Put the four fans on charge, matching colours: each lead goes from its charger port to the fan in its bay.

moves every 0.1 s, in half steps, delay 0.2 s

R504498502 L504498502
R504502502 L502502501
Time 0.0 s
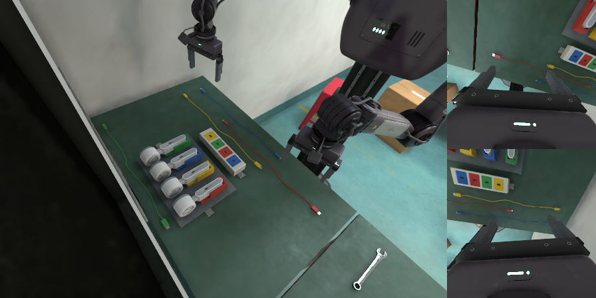C552 R493619429500600500420500561110e529500475 L569633339500600500420500561110e650611364

R504514502e497518497 L503514499e496514498
R503528499e499534497 L503528499e496530498
R503540499e496544498 L504540500e498540499
R502548501e493550497 L502550501e499540502
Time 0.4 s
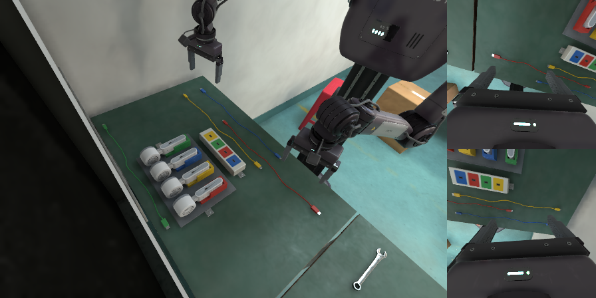C552 R493622429500600500420500561110e528502475 L570636339500600500420500561110e650612364

R504548502e495548498 L502550501e499540502
R504540502e496544498 L504540502e498540499
R504534502e498542499 L504536500e496538498
R504534500e498540499 L504536500e496538498
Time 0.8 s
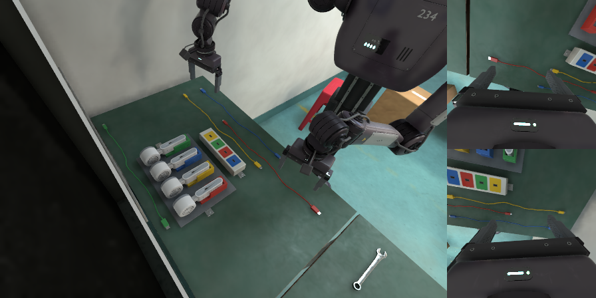C552 R493633429500600500420500561110e528512475 L569646339500600500420500561110e651621365

R504536500e497542497 L502538501e496538500
R502536501e497542497 L502538501e496538500
R502538501e496542498 L502538501e496538498
R502536501e497542497 L502536501e496538498
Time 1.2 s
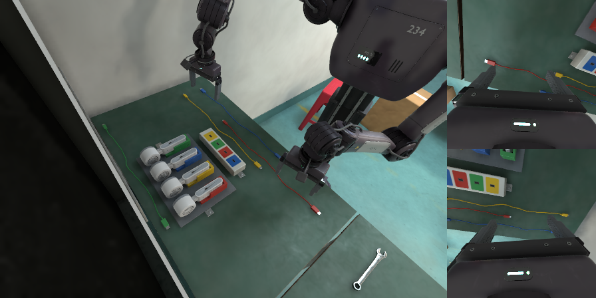C552 R493641429500600500420500561110e528521475 L570655339500600500420500561110e651630365

R504528502e503536499 L503528499e495538498
R504514502e504522500 L504514500e493526497
hold
hold
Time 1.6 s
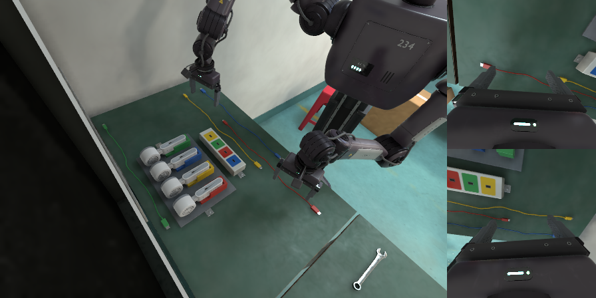C552 R493649429500600500420500561110e528529475 L569662339500600500420500561110e650639365

L502500501
hold
hold
hold
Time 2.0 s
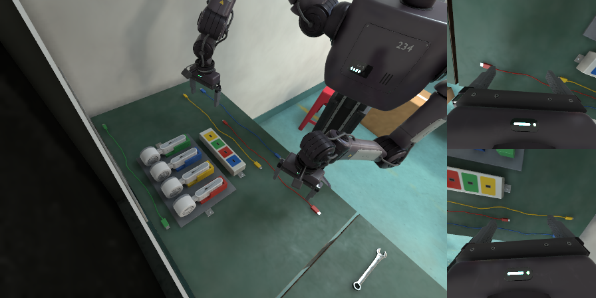C552 R493649429500600500420500561110e529530475 L570662339500600500420500561110e650640364

L497496497497502503500
L489494491491504505500
L480490485487504510500
L469488480482506512500
L460482476478510516500
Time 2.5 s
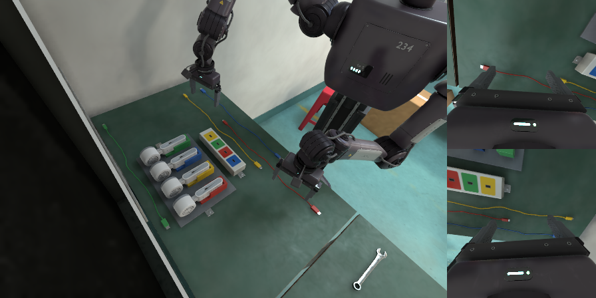C552 R493649429500600500420500561110e529530475 L568662338498600497421501562110e650640363

L452474475474514519500
L444468473471516522500
L436464476466520527500
L428460484466524529500
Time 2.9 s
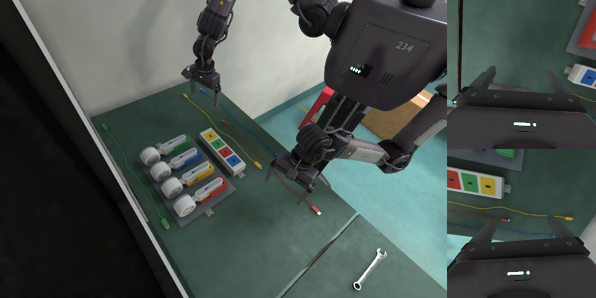C552 R493649429500600500420500561110e529530475 L559658333486597481426503567110e650638358

L424456493467528531500
L423454501469532532500
L424454515469536532500e497472446
L426460529471542531500e499464438
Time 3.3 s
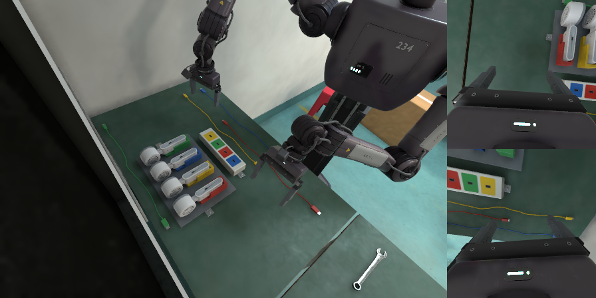C552 R493649429500600500420500561110e529530475 L543649329462584462438507578110e649635348

L437470540475548528500e500462439
L447482551479552523500e501460442
L458496560482556516500e501452444
L471510566483560510500e496444444
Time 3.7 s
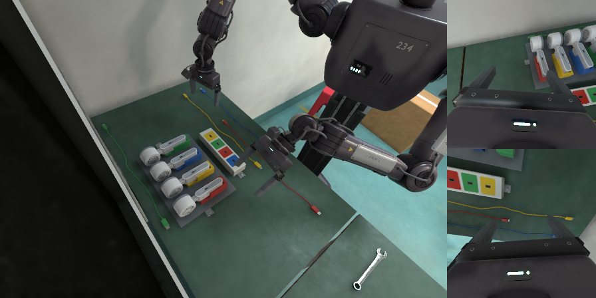C552 R493649429500600500420500561110e529530475 L526641334433564462462515591110e649627335

L482518562483564504500e490434443
L489522550481564494500e479426449
L497520531477560488500e469418456
L508522512477556483500e469412462
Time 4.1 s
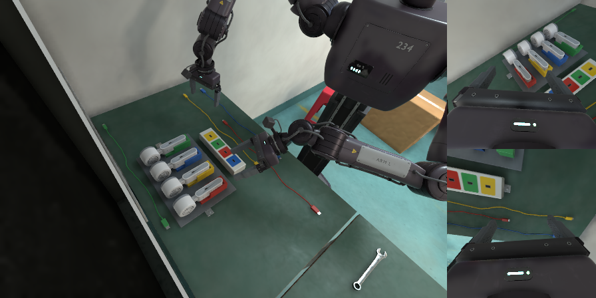C552 R493649429500600500420500561110e529530475 L519643348417554488504527596110e649615322

L520524489477552479500e471406467
L533522469478546475500e474402474
L545516448481538470500e478404481
L553504429482532466500e483406488
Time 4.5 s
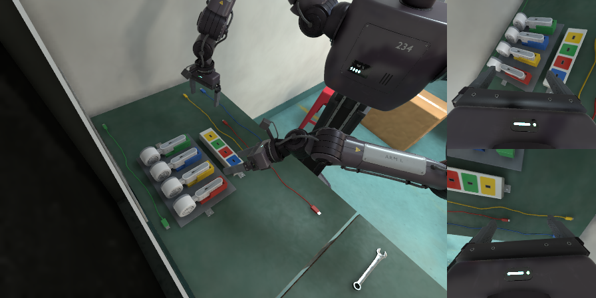C552 R493649429500600500420500561110e529530475 L519648351424564512546539579110e643596314

L561492415485526465500e487400494
L568478405487518466500e492402499
L570462400488510467500e497406503
L573446399493502466500e498410510
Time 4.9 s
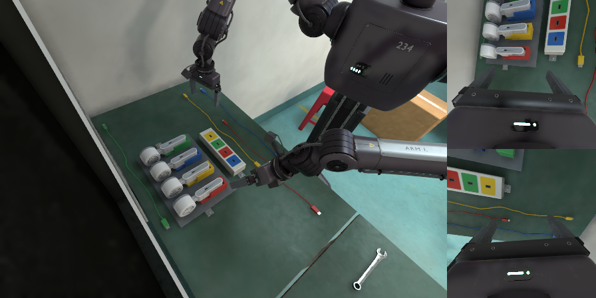C552 R493649429500600500420500561110e528530475 L530650336447582519573534559110e640575310

L572430400496496470500e497412516
L572420409497492472500e503420519
L568410419497490477500e504426521
L565404430500486480500e505430524
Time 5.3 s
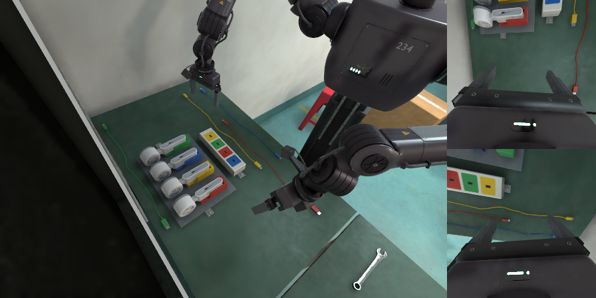C552 R493649429500600500420500561110e529530475 L546639313469594515581518555110e641554311

L561402440502484486500e507436525
L557404451503482488500e508444526
L553406460504482491500e506450527
L546410470502484495500e506456527
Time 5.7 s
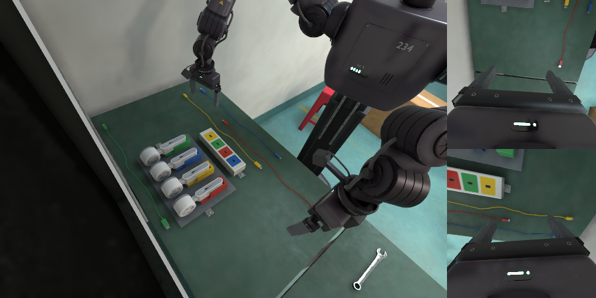C552 R493649429500600500420500561110e529530475 L560618297481597513577506563110e645538315

L540420478503484497500e507464523
L536428483503486499500e504470521
L532438488503488499500e503476519
L526450492502490501500e500480515
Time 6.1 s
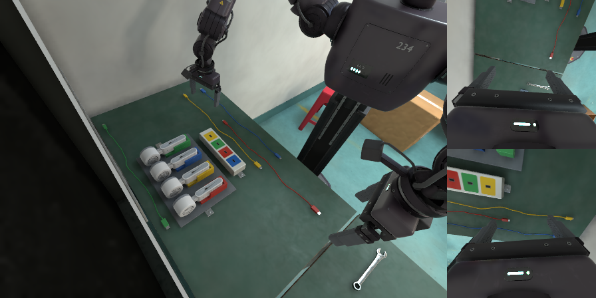C552 R493649429500600500420500561110e529530475 L570598289484598513568501573110e649527320

L519462495502492501500e499486513
L514474497502494501500e496492509
L509486500502496501500
hold
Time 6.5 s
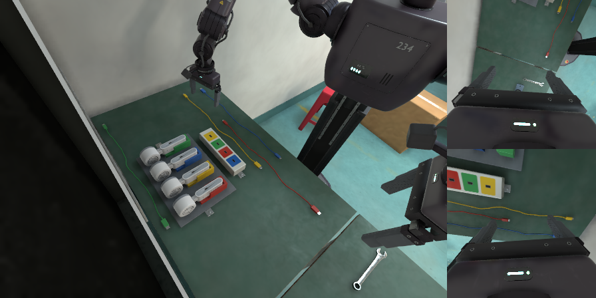C552 R493649429500600500420500561110e529530475 L575587287483598513562500579110e651522323

hold
L504500502
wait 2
L507498503
hold
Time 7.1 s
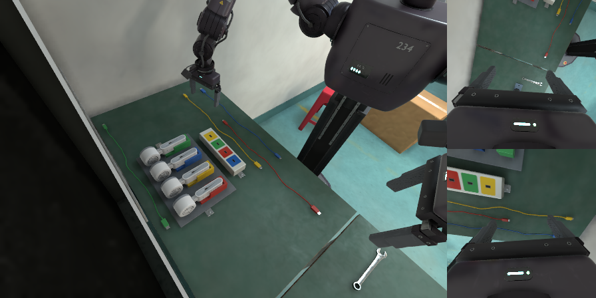C552 R493649429500600500420500561110e529530475 L576585287482597514560500580110e651521324

hold
hold
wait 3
R503498503498500499500
R503498503496502498500e499512513
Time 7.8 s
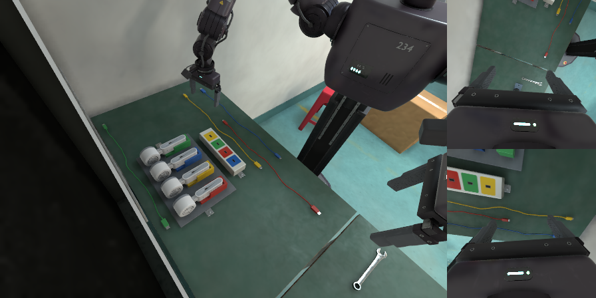C552 R493649429500600500420500561110e529530475 L576585287482597514560500580110e652521324

R505500504495502498500e498518519
R504502506495500498500e499520522
R504502506493500497500e499522522
R507504503492500494500e499526523
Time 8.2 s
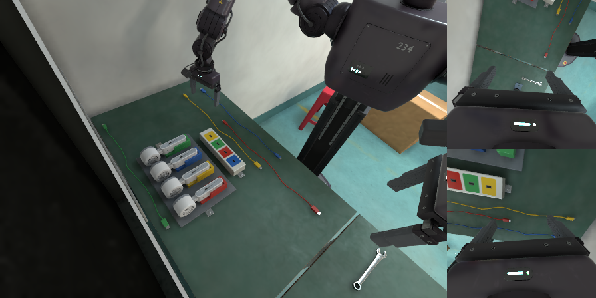C552 R493649430502600498421503561110e529531478 L576585287482597514560500580110e652521324

R509506500492500494500e498530525
R512508497490500493500e497536527
R516510494488498493500e499540528
R520514489486496492500e498544525
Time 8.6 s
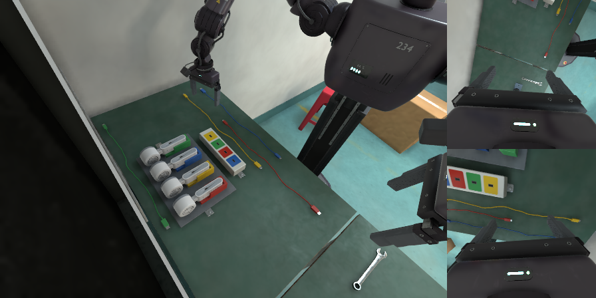C552 R494650430506600492421509561110e530536484 L576585287482597514560500580110e652521324

R523516482485494489500e494550524
R524516475485492489500e491554520
R530516467485488489500e489560515
R533516460482486490500e489564510
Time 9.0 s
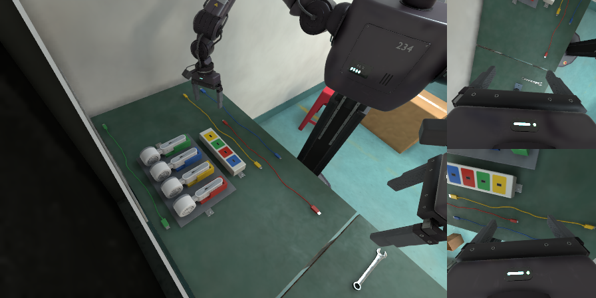C552 R497654428513597482421521557110e530545490 L576585287482597514560500580110e652521324

R534514452481484489500e487562501
R538512443481482488500e481562494
R541512431480480487500e476568481
R541508415476476485500e470566469
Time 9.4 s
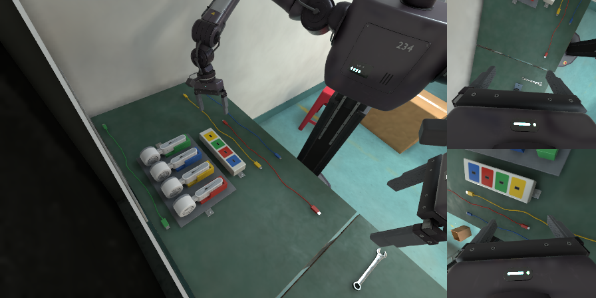C552 R504658419524593471418535545110e528557492 L576585287482597514560500580110e652521324

R545504406474474484500e466570459
R546498400474472484500e463570445
R547488394476470485500e463554429
R547478392477468488500e459538414
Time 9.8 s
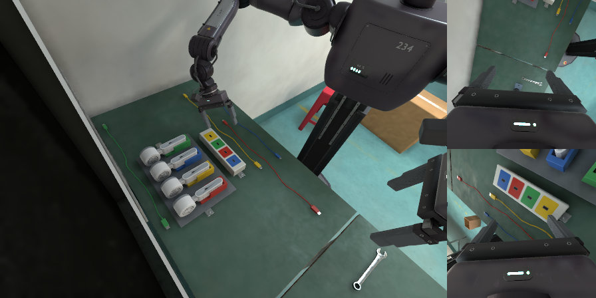C552 R513660401540583462417551522110e522571487 L576585287482597514560500580110e652521324

R547470392479464493500e463526405
R546466400482462496500e468510399
R541460407483464499500e474496399
R536454413483464504500e478484396
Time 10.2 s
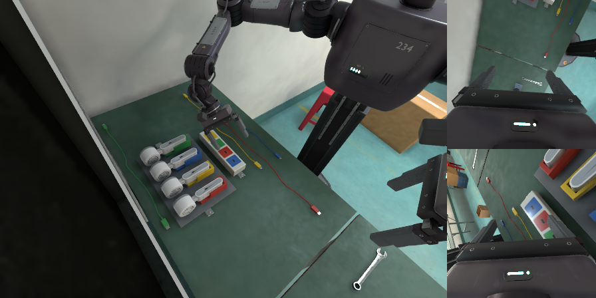C552 R523656377558571461420560492110e514580470 L576585287482597514560500580110e652521324

R532450422486464507500e486470398
R524446430489464510500e493456396
R517442436491466516500e502444400
R510438441492470518500e511438409
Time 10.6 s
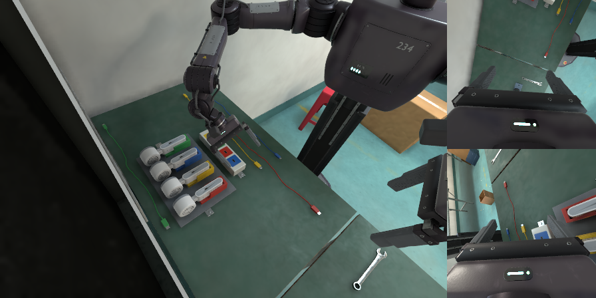C552 R530647358567568470426556463110e510576448 L576585287482597514560500580110e652521324

R505436448493472521500e517432416
R499434452494474524500e526426420
R495430456496478524500e531426429
R490428463496480524500e538424438
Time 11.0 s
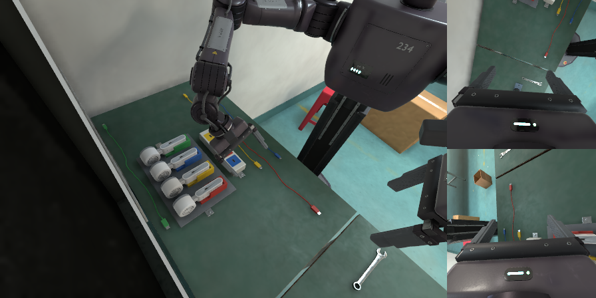C552 R532634344563575482431544442110e511563429 L576585287482597514560500580110e652521324

R487426466496482524500e543428442
R484426471495484526500e545432452
R486426477495488526500e546436459
R487426479496490524500e548440464
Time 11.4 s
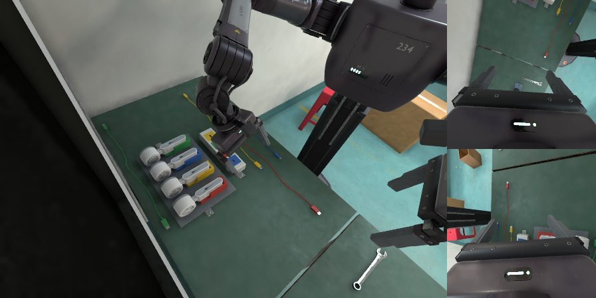C552 R529618335551585488435529430110e519546417 L576585287482597514560500580110e652521324

R486430481497492523500e549446467
R489432486496492520500e547454473
R490438489496494520500e545462478
R491444492496496518500e541468481
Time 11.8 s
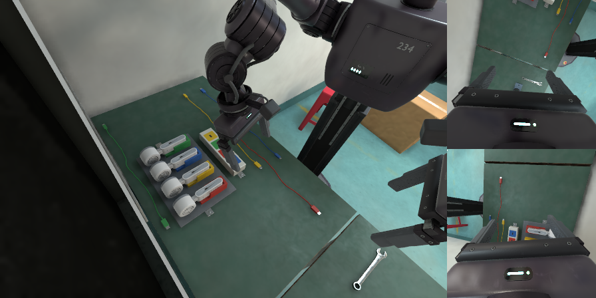C552 R526602330535593489437514424110e528532412 L576585287482597514560500580110e652521324

R494452493498496514500e536474483
R497460497497498512500
R498470499498498510500
R500480500
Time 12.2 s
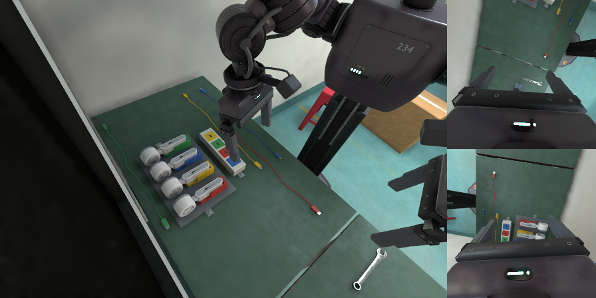C552 R523590327523597487439504421110e537524410 L576585287482597514560500580110e652521324

R502488501499500502500
R501496503
hold
hold
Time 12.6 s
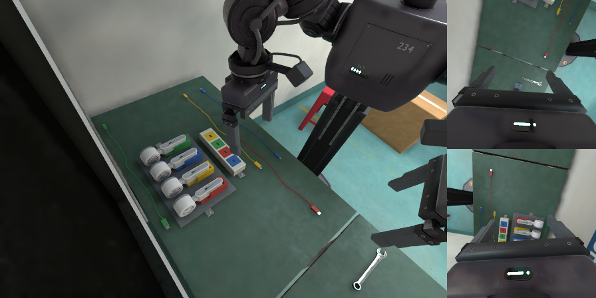C552 R523585326518597487439500421110e540521409 L576585287482597514560500580110e652521324

hold
hold
hold
R505500504
R506500507
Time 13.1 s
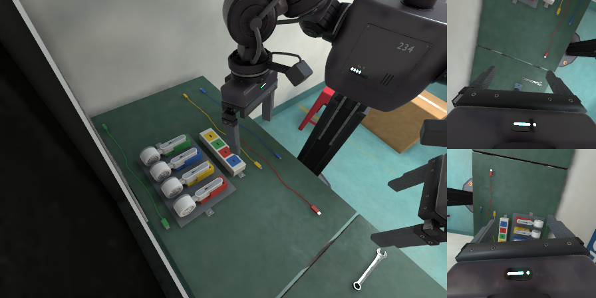C552 R523585326518597486439500421110e539521409 L576585287482597514560500580110e652521324

hold
R503498503
hold
hold
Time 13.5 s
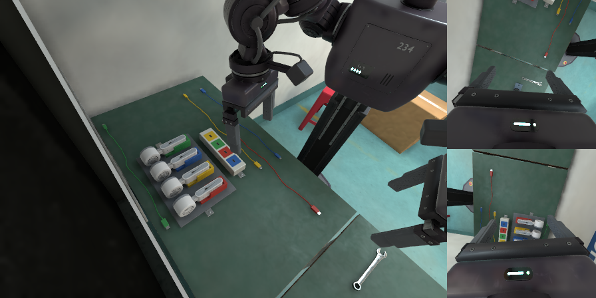C552 R523585327518597486439500421110e539521410 L576585287482597514560500580110e652521324

B500497498
B500488493
B501477486
B501466479
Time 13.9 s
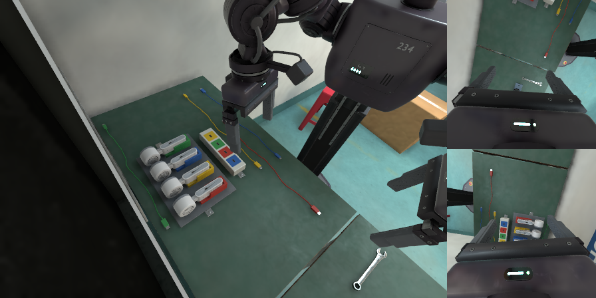C552 R523585327518597486439500421110e539521410 L575585287482597514561500579110e652521324

B501456473
B500448469
B500444466
B500443465
